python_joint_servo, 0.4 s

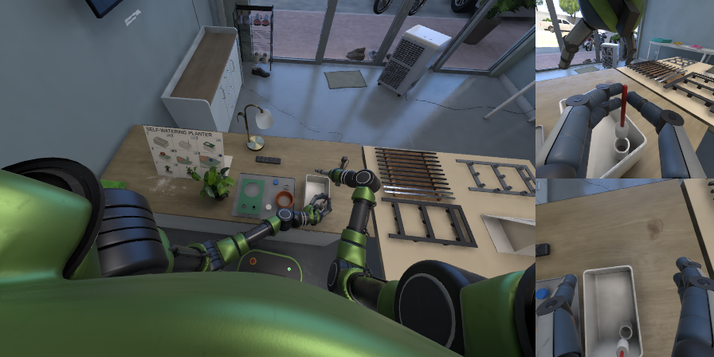R joints 10 1 100 46 -79 66, 589 -221 182, 58 0 -82, 0 -100 0, 126, tips 0 -78 144, 12 77 146, -12 76 145. L joints -46 -4 78 108 -29 -19, 451 -199 171, 82 -55 -13, -56 -83 -1, 3, tips 0 10 145, 12 -10 147, -12 -10 146. Torso joints 719. Base. Head 11 62. Camera 96 11 955, 46 9 -88, 19 -98 0
right.servo_j([0.181, 0.012, 1.752, 0.811, -1.377, 1.158])
right.gripper.move(0.126)
right.move_thumb(0.000, -0.078, 0.144)
right.move_index(0.012, 0.077, 0.146)
right.move_middle(-0.012, 0.076, 0.145)
left.servo_j([-0.809, -0.075, 1.358, 1.879, -0.510, -0.331])
left.gripper.move(0.003)
left.move_thumb(0.000, 0.010, 0.145)
left.move_index(0.012, -0.010, 0.147)
left.move_middle(-0.012, -0.010, 0.146)
torso.move(0.719)
base.move(0.000, 0.000, 0.000)
head.move(0.195, 1.082)

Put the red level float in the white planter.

right.servo_j([0.182, 0.012, 1.752, 0.812, -1.377, 1.157])
right.move_thumb(0.000, -0.077, 0.144)
right.move_index(0.012, 0.077, 0.145)
left.servo_j([-0.823, -0.036, 1.226, 2.033, -0.536, -0.506])
left.gripper.move(0.000)
left.move_thumb(0.000, 0.007, 0.144)
left.move_index(0.012, -0.008, 0.146)
left.move_middle(-0.012, -0.007, 0.145)
